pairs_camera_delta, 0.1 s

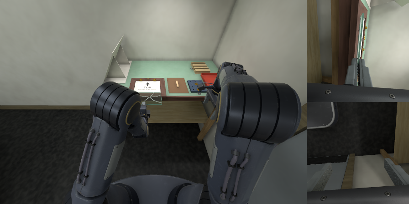R 298 37 603, 0 69 72, 0 -72 69, 100. L -62 15 735, 0 -56 83, 0 -83 -56, 2. Base. Head 0 46. Camera 1451, 0 -69 -72

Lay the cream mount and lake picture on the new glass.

R: position x=+0 y=+0 z=+0 | L: position x=+0 y=-4 z=+2 rotation rx=-0.6 ry=+0.0 rz=+0.0 grip=-2 | base forward=+0 left=+0 turn_left=+0.0 | head pan=+0.1 tilt=+0.0
